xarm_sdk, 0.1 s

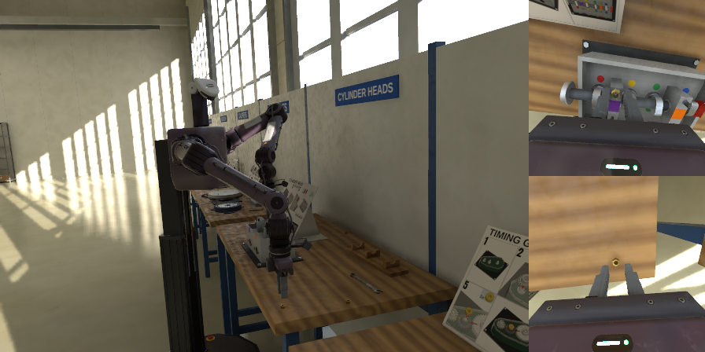R 499 -490 54, 1 0 -100, 46 -89 1, 25. L 327 80 152, 1 1 -100, 55 -83 0, 22. Base. Camera 757 -1594 579, -26 96 -13, 97 25 -6
right.set_servo_cartesian([499.4, -490.0, 54.3, 179.7, -0.2, 27.3])
right.set_gripper_position(197)
left.set_servo_cartesian([327.3, 80.2, 152.3, -179.8, -0.5, 33.4])
left.set_gripper_position(169)
base.move(0.0, 0.0, 0.0)

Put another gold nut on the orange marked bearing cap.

right.set_servo_cartesian([496.8, -489.2, 36.9, 179.7, -0.2, 27.3])
left.set_servo_cartesian([328.4, 79.2, 171.8, -179.8, -0.5, 34.9])
left.set_gripper_position(200)
